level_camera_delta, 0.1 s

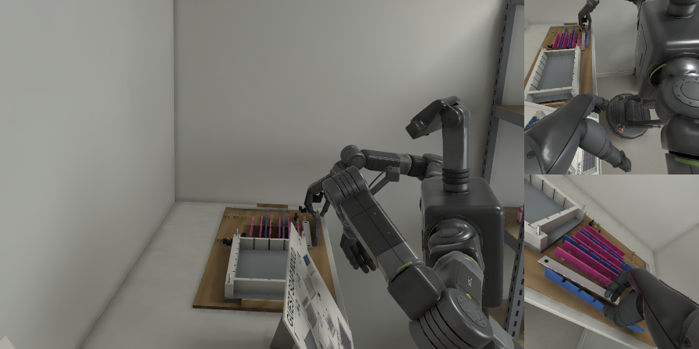R 212 583 1728, 0 100 0, -99 0 10, 12, tips 15 33 124, 24 60 125, 6 61 125, -10 40 66, -22 39 60. L 273 457 1025, 55 81 -18, 13 -30 -95, 96, tips 15 12 123, 21 -106 124, 4 -106 125, -13 -107 122, -28 -104 102. Base. Camera 659, 1 25 97, 100 -4 0

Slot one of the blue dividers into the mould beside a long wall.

R499503499500500500501t500500500i500500500m500500499r500500500l500500500 L500500500500500500500 B500500500
